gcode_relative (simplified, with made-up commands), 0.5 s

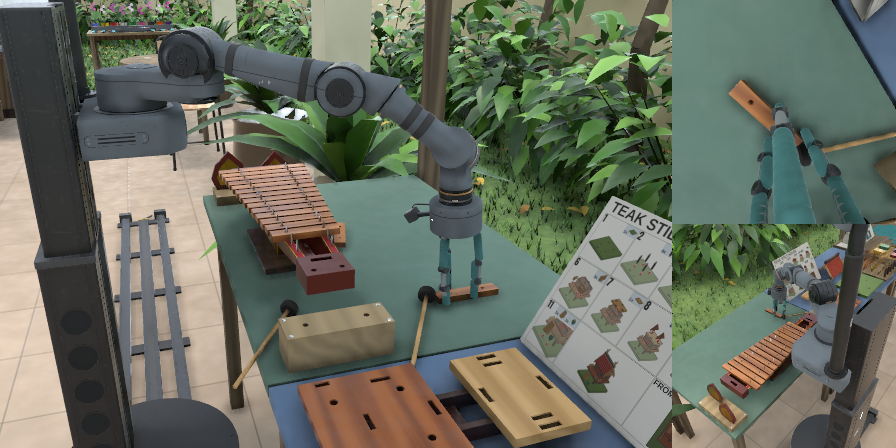R 644 -330 22, 8 0 -100, 0 -100 0, 56. Base. Camera 84 -1299 614, 28 88 -38, 95 -30 0

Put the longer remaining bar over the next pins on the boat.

G91 G1 X-0.4 Y-0.5 Z-0.8 A0.0 B0.0 C0.0 S29.8
